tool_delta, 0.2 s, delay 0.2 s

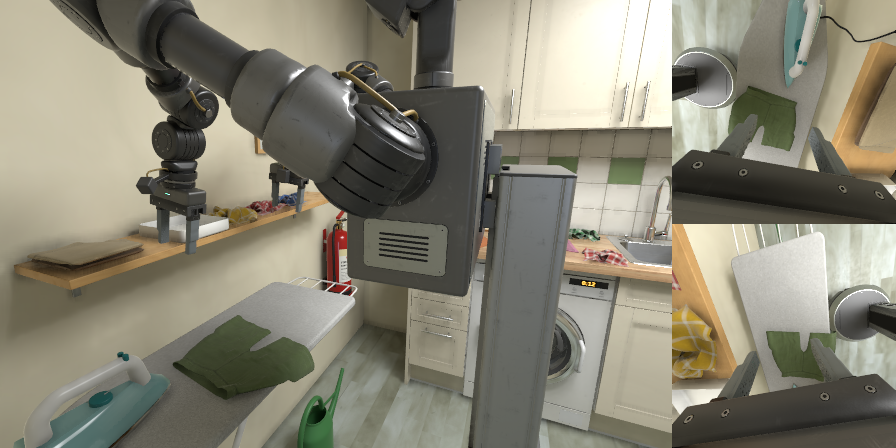R -151 190 1062, -13 99 10, 90 16 -40, 72. L -334 205 712, -15 99 4, -87 -15 46, 72. Base. Camera 1451, 0 23 97, 100 1 0

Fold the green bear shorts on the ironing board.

R481507554506501465494 L484489546493500535494 B500500500
